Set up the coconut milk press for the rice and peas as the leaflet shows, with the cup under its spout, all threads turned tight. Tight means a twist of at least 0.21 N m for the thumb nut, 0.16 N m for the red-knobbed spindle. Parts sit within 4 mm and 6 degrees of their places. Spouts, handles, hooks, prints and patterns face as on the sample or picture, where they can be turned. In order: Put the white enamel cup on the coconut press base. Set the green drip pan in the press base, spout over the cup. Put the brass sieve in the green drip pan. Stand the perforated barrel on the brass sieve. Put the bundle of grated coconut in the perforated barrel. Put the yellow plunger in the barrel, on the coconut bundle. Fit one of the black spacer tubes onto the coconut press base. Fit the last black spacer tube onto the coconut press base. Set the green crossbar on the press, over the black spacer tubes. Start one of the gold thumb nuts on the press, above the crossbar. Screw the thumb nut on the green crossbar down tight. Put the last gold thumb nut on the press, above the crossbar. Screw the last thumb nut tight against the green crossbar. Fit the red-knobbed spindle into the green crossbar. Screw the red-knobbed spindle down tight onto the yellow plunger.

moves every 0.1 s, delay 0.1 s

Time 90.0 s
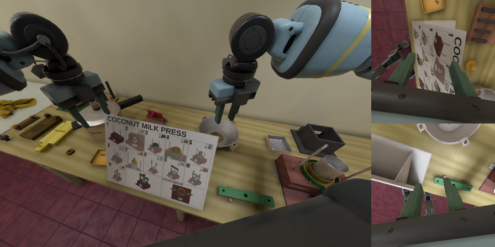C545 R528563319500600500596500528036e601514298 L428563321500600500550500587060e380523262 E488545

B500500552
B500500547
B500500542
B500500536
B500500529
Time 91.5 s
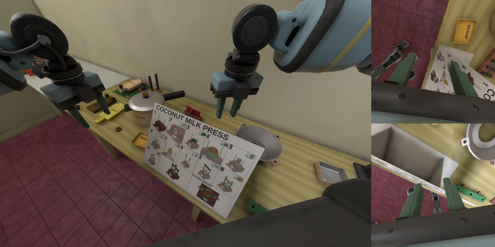C545 R529559322500600500599500511036e602513298 L428563321499600500550500587060e380523262 E488545

R509498528500540500500
R508504529500541500512
R506517529500540500500
R504529527501538499500e495509506
R503538526501535499500e493510507
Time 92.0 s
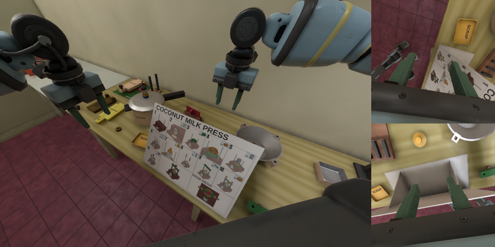C545 R533563338500600500580500440048e600514299 L428563321499600500550500587060e380523262 E488545

R501543524501533500500e492512508
R501549521501530500500
R500552519501526500500
R499558516500522500500
R499559514500520500500e489524509
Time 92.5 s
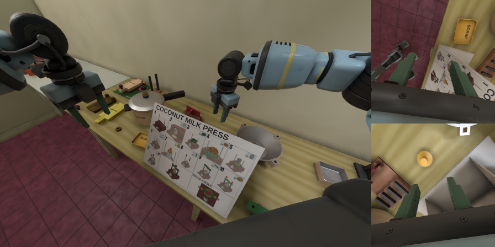C545 R533589349500600500535500406048e595522304 L428563321499600500550500587060e380523262 E488545

R499557513501518500500e488523508
R499552512501515500500e488524507
R499541508500510500500e490521505
R499527506501507500500e493514503
R500514503
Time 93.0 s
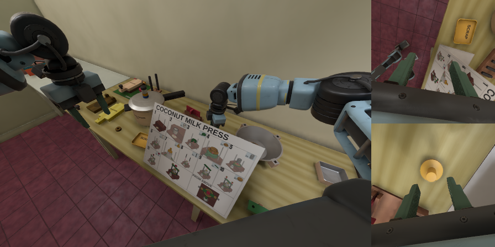C545 R533617355500600500507500400048e588536308 L428563321499600500550500587060e380523262 E488545

hold
hold
hold
R499511500500500501500
R499522501
R500525501
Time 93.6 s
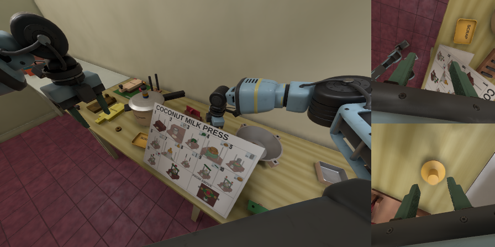C545 R533621356500600501505501400048e587539309 L428563321499600500550500587060e380523262 E488545

R500521500
R499513499
hold
hold
R501500501500500500468
